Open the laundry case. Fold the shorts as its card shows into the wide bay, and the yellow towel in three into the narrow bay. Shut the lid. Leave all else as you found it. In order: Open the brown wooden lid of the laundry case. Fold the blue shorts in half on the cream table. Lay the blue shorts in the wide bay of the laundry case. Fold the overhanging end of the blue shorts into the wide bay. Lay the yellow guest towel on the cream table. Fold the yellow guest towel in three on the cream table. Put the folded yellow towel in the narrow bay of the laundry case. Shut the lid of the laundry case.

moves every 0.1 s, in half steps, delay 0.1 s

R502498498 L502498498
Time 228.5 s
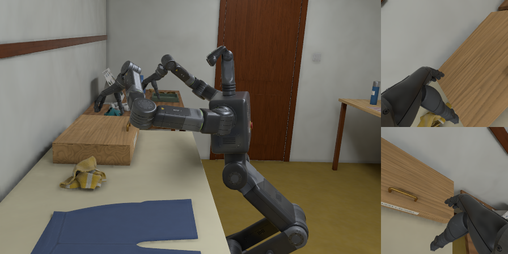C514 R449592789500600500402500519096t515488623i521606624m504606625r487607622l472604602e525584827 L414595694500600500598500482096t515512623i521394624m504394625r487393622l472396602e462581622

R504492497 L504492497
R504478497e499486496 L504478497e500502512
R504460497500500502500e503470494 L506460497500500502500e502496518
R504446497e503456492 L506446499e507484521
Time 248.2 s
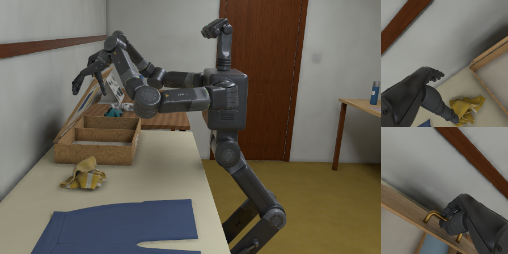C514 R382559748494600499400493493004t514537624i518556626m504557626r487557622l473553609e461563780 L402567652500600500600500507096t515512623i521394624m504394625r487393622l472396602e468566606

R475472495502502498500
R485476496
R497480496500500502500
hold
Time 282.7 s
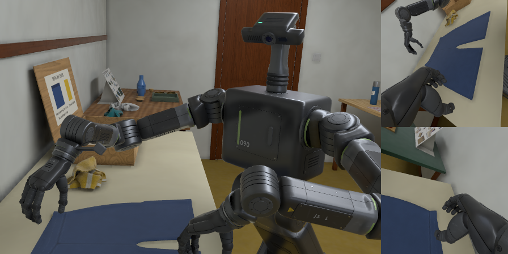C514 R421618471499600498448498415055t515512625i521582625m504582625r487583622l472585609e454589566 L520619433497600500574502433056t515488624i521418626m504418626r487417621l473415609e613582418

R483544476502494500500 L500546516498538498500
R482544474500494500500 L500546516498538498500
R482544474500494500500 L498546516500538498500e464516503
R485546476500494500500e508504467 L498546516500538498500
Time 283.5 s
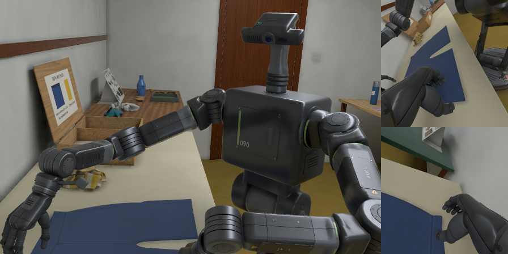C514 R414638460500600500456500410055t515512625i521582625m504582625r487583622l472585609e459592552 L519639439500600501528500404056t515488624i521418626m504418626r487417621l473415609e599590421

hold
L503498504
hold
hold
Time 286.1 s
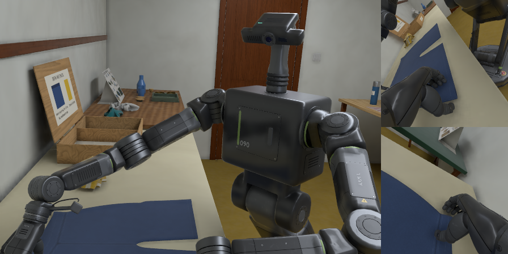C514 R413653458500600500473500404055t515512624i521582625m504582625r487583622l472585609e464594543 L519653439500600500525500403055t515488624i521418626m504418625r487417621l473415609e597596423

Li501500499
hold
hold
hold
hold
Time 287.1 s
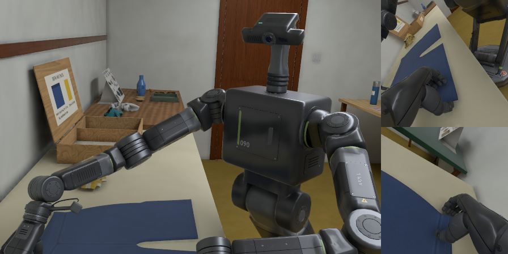C514 R413653458500600500473500404048t515513624i521576625m504576625r487577622l472579609e464594542 L519653439499600500525501403046t515483624i521422625m504422625r488423622l473420609e597596424

R502504502t500505500i500495500m500495500r500495500l500496500 Lt500496500i500505500m500505500r500505500l500504500
Rt500505500i500495500m500495500r500494500l500496500 Lt500496500i500505500m500505500r500505500l500504500
Rt500506500i500496500m500495500r500494500l500496500 L502502498t500496500i500505500m500505500r500505500l500504500
Ri500496500m500495500r500494500l500495500 Lt500496500i500505500m500505500r500505500l500504500
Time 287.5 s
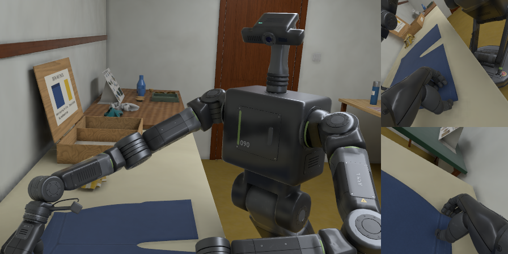C514 R413653458500600500473500404040t515514625i521570625m504570625r487570622l472574609e464594543 L519653439500600501525501403037t515479624i521427625m504426625r488430622l473425609e597596424

Rt500506500i500496500m500495500r500494500l500495500 Lt500496500i500505500m500505500r500505500l500504500
Rt500507500i500496500m500495500r500494500l500495500 Lt500496500i500505500m500505500r500505500l500504500
Ri500496500m500495500r500494500l500495500 L504504499t500496500i500506500m500505500r500505500l500505500
Rt499508500i500495500m500495500r500494500l500495500 Lt499496500i500506500m500505500r500505500l500505500
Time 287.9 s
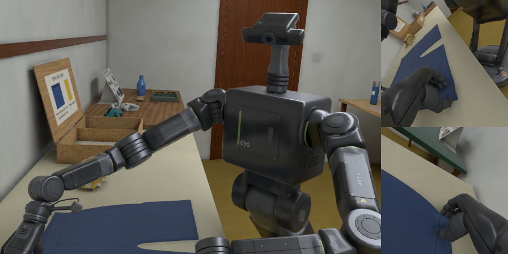C514 R413653458500600500473500404032t516517625i521565625m504564626r487562622l472568609e464594542 L519653439500600501525501403028t516474625i521432626m503431625r488436622l473430609e597596424

Rt499508499i500495500m500494499r500494500l500494500 Lt499495500i500506500m501505500r500505500l500505500
Rt499509499i500495500m500494500r500494500l500494500 Lt500495500i500507500m501506500r500505500l500505500
Rt499509499i500495500m500495500r500494499l500494500 L504504497t500495500i500507500m500506500r500505500l500505500
R500504502t499503500i500495500m500495500r500494499l500494500 Lt500495500i500508500m500506500r500505500l500505500
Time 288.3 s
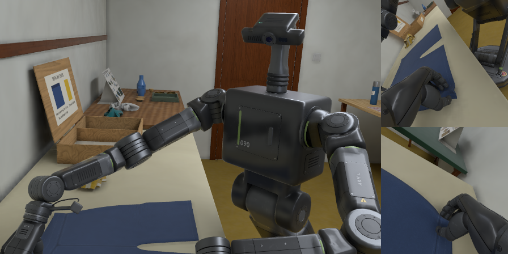C514 R413653458500600500473500404021t516522625i521559625m504557626r487555622l472560609e464594542 L519653440500600501525501403017t515469625i521437626m504437626r488442622l473437609e597596424

Ri500495500m500494500r500494500l500494500 Lt500495500i500508499m500506500r500505500l500505500
Ri500495500m500495500r500495500l501494500 Lt500495500i500507499m500506500r500505500l500505500
Ri500494500m500495500r500495500l501494500 L504504499t500494500i500503499m500506500r500506500l500505500
Ri500494500m500494500l500494500 Lt500494499m500506499r500506500l500505500
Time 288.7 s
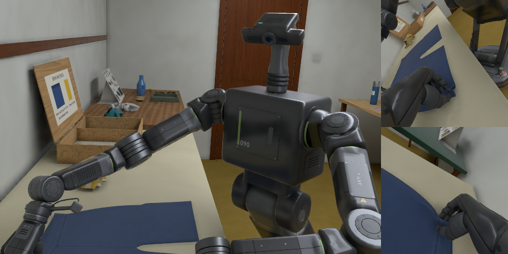C514 R413653458500600500473500404015t516523625i521554626m504551626r487549622l472553610e464594542 L519653439500600501525501403006t515464625i521442626m504443626r487448622l473443609e597596424

Ri500494499 Lt500493499m500506499r500505499l500506500
Rt500514498i500494498m500497498 Lt500492499m500506499l500506500
Rt502531491i499487494m500494496 Lm500506500
Rt504544482i498481490m501491494 Lt501489496i500507498m500504498r500501500l500501500
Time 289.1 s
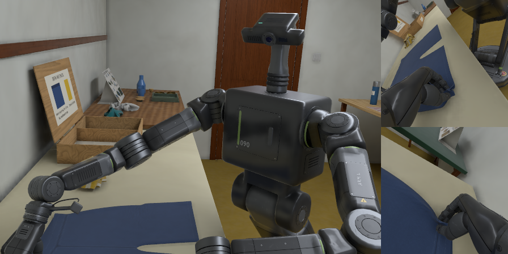C514 R413653458500600500473500404002t516530624i522547624m504546625r487547622l472549610e464594543 L519653439500600501525501403002t514462626i521442626m504446627r487452622l473450610e597596424

Rt504542479i497480489m501489494 Lt503472488i499516494m501509495l500501500
R500504502t504541479 L504504497t506459477i498524490m501513493r500501500
Rt505541478i497477487 Lt507457474i498524488m502515492
hold
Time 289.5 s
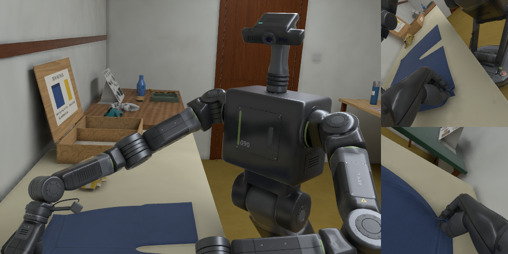C514 R413653458500600500473500404000t516533624i521548625m505546625r487547622l472549610e464594543 L519653439500600500525500403000t514459625i522445626m501447626r487452622l473451610e597596424

Rt505541478i497476487 Lm504514493
hold
Lt507458474i497524488
Rt505542478
L502504502
R501506504
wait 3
R500504502
hold
hold
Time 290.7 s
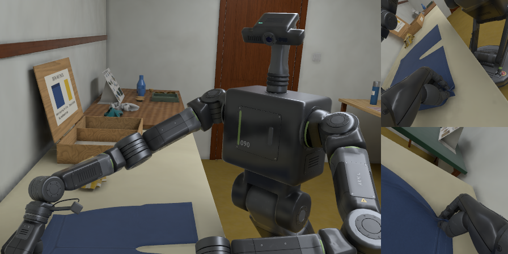C514 R413653458500600500473500404000t516533624i521548625m505546625r487547622l472549610e464594543 L519653439500600500525500403000t514459624i522445626m501447626r487452622l473451610e597596424

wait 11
R501496506 L503484506
R501488506 L501464510
R499482508 L500450514498502500500
R501478508 L501448520
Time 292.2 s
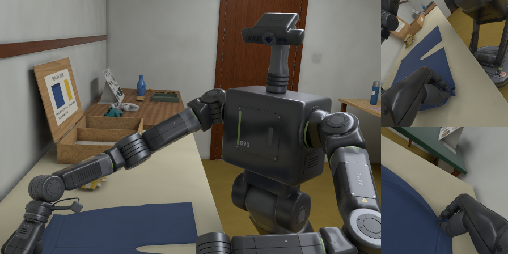C514 R413652458500600500473500404000t516533624i521548625m505547625r487547622l472549610e463595545 L519649440500600500525500403000t514458624i522445626m501446626r487452622l473451610e597594423

R501476510 L501452524500502500500
R501478510 L502454526500502500500
R501480510 L500456526500502500500
R501480510 L500456526500502500500
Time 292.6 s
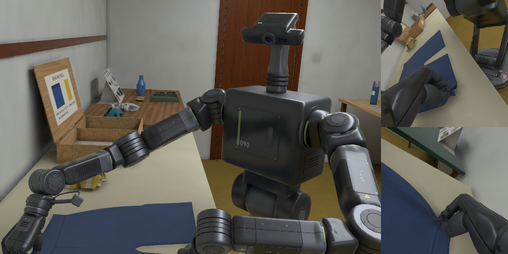C514 R413648460500600500473500404000t516533624i521548625m505547625r487547622l472549610e461594548 L519639445500600499523499403000t514458624i522445626m501446626r487452622l473451610e597591421

R502480512 L498454527500504500500
R504478512 L498454527
R504480512 L498456531
R501480510 L498458533502502500500e489482495
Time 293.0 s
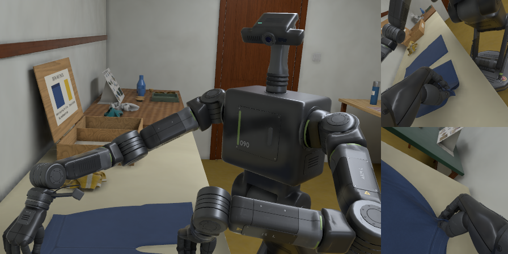C514 R413644462500600500473500404000t516533624i521548625m505547625r487547622l472549610e460594551 L518630450500600499521499402000t514458624i522445626m501447626r487453622l473451610e596589421

R501480510 L498460533502504500500
R502480512 L498460533
R502482516500498500500 L499460534500502500500
R502482516 L499460534500502500500
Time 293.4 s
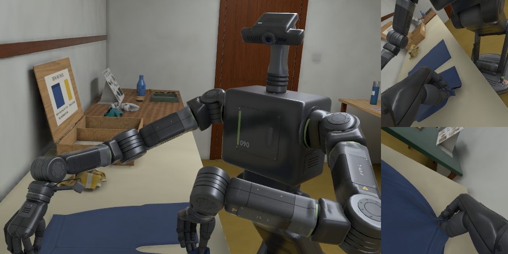C514 R413641464500600500473500404000t516533624i521548625m505547625r487547622l472549610e459594554 L517622457500600500519500402000t514458624i522445626m501447626r487453622l473451610e593586420

R502482514500498500500 L498460533500502500500
R502482514500498500500 L499462534500502500500
R504482514 L497464537500502500500
R502482514500498500500 L497466541500502500500
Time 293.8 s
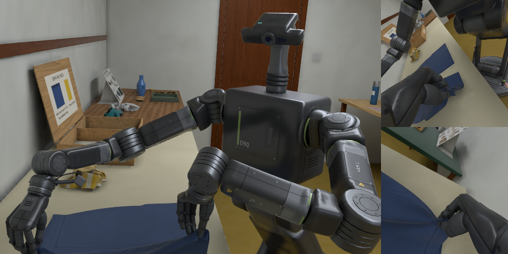C514 R413638467500600500474500403000t517533624i521548625m505547625r487547622l472549610e457593557 L517614464500600500518500402000t514458624i522445626m501447626r487453622l473451610e589583420

R502482514 L499468540500502500500
R502482514500498500500 L499470540
R502482514 L499470540500502500500
R502484514500498500500 L499472540
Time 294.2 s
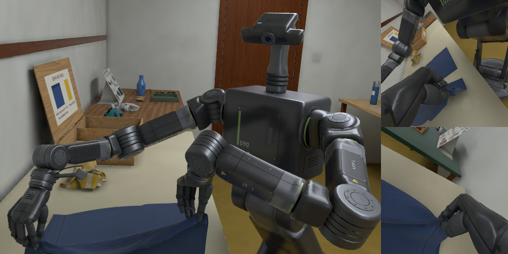C514 R413634469500600500475500403000t517533624i521548625m505547625r487547622l472549610e456593560 L516608472500600500517500401000t514458624i522445626m501447626r487453622l473451610e584581421

R503488508 L499480524
hold
L502498502
hold
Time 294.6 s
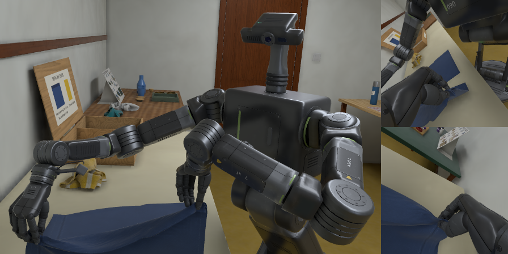C514 R413633471500600500476500403000t517533624i521548625m505547625r487547622l472549610e456592561 L515605476500600499516499401000t514458624i522445626m501447626r487453622l473451610e582580421

hold
hold
hold
R502498502
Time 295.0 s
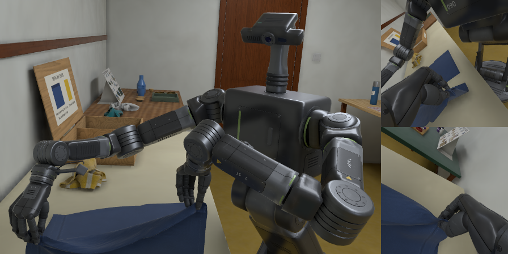C514 R413633471500600500476500403000t517533624i521548625m505547625r487547622l472549610e456592561 L515605476500600500516500401000t514458624i522445626m501447626r487453622l473451610e582580421

hold
hold
hold
hold
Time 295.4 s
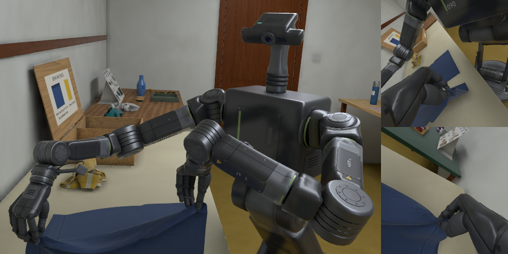C514 R413633471500600500476500403000t517533624i521548625m505547625r487547622l472549610e456592561 L515605476500600500516500401000t514458624i522445626m501447626r487453622l473451610e582580421

B499499500
B494493500
B486483500
B477473500
B470465501
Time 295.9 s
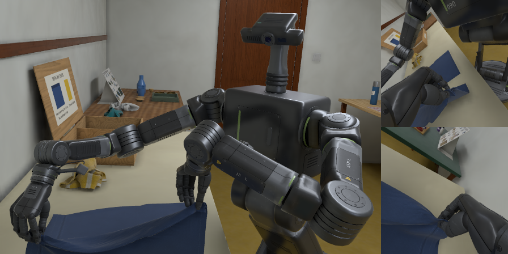C514 R413633475500600500476500403000t517533624i521548625m505547625r487547622l472549610e455592570 L515606481500600500516500401000t514458624i522445626m501447626r487453622l473451610e582580430

B464458501
B460453501
B459452500
B460454500
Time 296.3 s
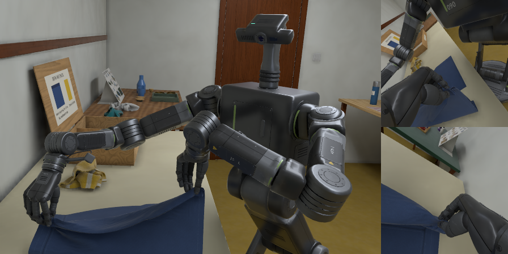C514 R412633501500600500476500403000t517533624i521548625m505547625r487547622l472549610e454592595 L514605507500600500516499401000t514458624i522445626m501447626r487453622l473451610e581580455

B464458501
B469463501
L503498496 B476471500
B484481500
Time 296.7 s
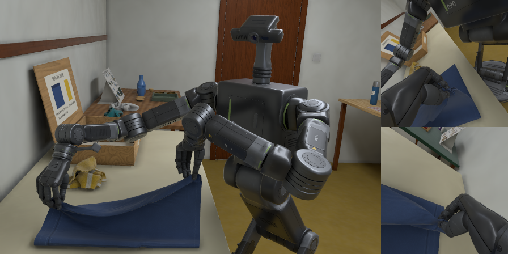C514 R410633524500600499476499403000t517534624i521548625m505547625r487547622l472549610e453592615 L513605530500600499516499401000t514458624i522445626m501447626r487453622l473451610e579580476

B492491500
hold
hold
hold
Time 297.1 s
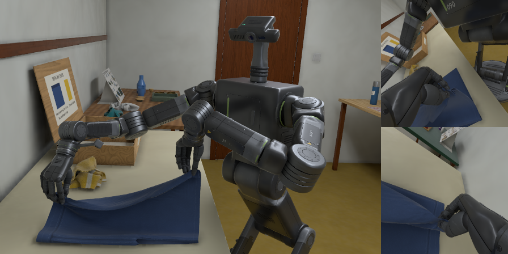C514 R410633528500600500476500403000t517534624i521548625m505547625r487547622l472549610e453592618 L513605534500600500516500401000t514458624i522445626m501447626r487453622l473451610e580580479

hold
hold
hold
hold
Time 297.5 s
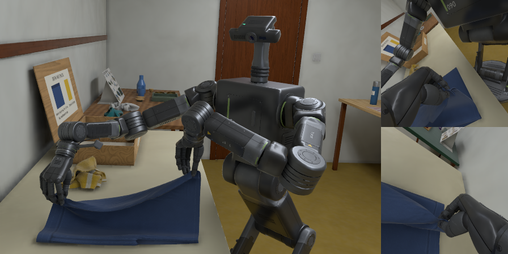C514 R410633528500600500476500403000t517534624i521548625m505547625r487547622l472549610e453592619 L512605534500600500516500401000t514458624i522445626m501447626r487453622l473451610e579580479

hold
hold
hold
hold
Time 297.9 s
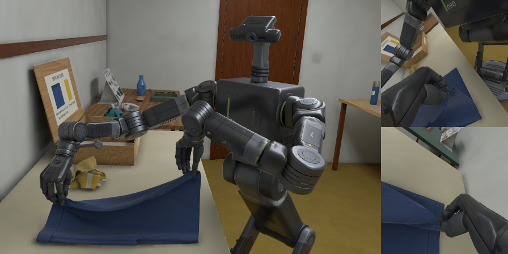C514 R410633528500600500476500403000t517534624i521548625m505547625r487547622l472549610e453592619 L512605534500600500516500401000t514458624i522445626m501447626r487453622l473451610e579580479

R501502506496498501500 L502508516
R501506510490496501500 L500520530500502500500
R500508514488496504500 L499528538500504500500
R500506512488496504500 L497524537
